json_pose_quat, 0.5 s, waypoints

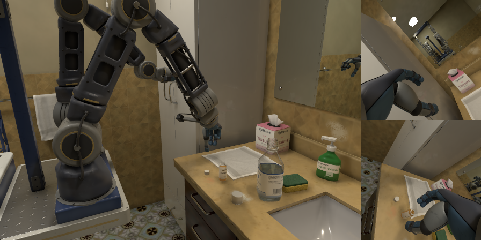R 631 -77 160, 0 0 -100, 76 65 0, 45, tips 13 11 105, 20 68 105, 5 68 105, -9 34 55. L 664 150 334, 59 -5 -81, -79 -25 -56, 56, tips 13 -5 105, 20 -73 105, 5 -74 105, -9 -34 56. Camera 208 -820 519, 37 88 -29, 92 -39 -3
{"right": {"position": [0.631, -0.077, 0.160], "rotation": [0.002, -0.419, -0.908, 0.000], "gripper": 0.045, "thumb": [0.013, 0.011, 0.105], "index": [0.020, 0.068, 0.105], "middle": [0.005, 0.068, 0.105], "ring": [-0.009, 0.034, 0.055]}, "left": {"position": [0.664, 0.150, 0.334], "rotation": [0.170, -0.746, 0.590, -0.259], "gripper": 0.056, "thumb": [0.013, -0.005, 0.105], "index": [0.020, -0.073, 0.105], "middle": [0.005, -0.074, 0.105], "ring": [-0.009, -0.034, 0.056]}}

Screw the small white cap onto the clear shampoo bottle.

{"right": {"position": [0.661, 0.001, 0.059], "rotation": [0.000, -0.344, -0.939, 0.000], "gripper": 0.046, "thumb": [0.013, 0.010, 0.105], "ring": [-0.009, 0.034, 0.056]}, "left": {"position": [0.679, 0.127, 0.293], "rotation": [0.000, -0.754, 0.537, -0.379]}}
